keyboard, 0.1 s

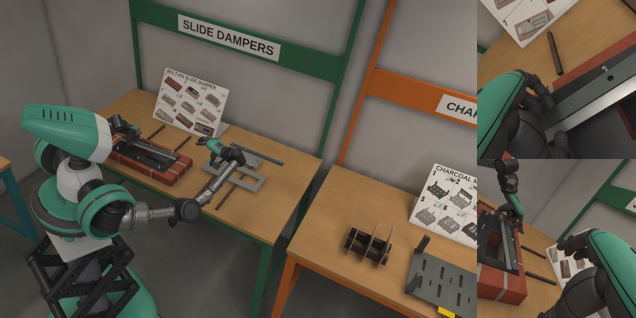R -64 1203 1405, -41 82 41, -57 -58 58, 96, tips 15 -12 123, 21 106 124, 4 106 125, -13 107 122, -28 104 102. L -442 1334 1610, -5 100 2, -35 0 -94, 19, tips 17 -23 107, 17 -69 108, 7 -45 63, -10 -43 56, -22 -42 51. Base. Camera 1397, 5 66 75, 100 -8 0

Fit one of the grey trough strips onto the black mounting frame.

L> d1 r3 j1 x15
